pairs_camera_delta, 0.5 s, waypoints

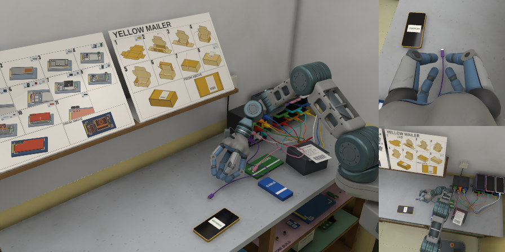R 116 176 1338, -46 88 -11, -16 4 99, 32, tips 0 -26 157, 26 0 157, 0 26 157, -26 0 157. Base. Camera 854, -1 -88 -47

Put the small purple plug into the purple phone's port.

position x=-2 y=+4 z=+0 rotation rx=+0.1 ry=-0.1 rz=+0.1 index index_x=+0 index_y=+0 index_z=+0 middle middle_x=+0 middle_y=+0 middle_z=+0 ring ring_x=+0 ring_y=+0 ring_z=+0 | base forward=+0 left=+0 turn_left=+0.0
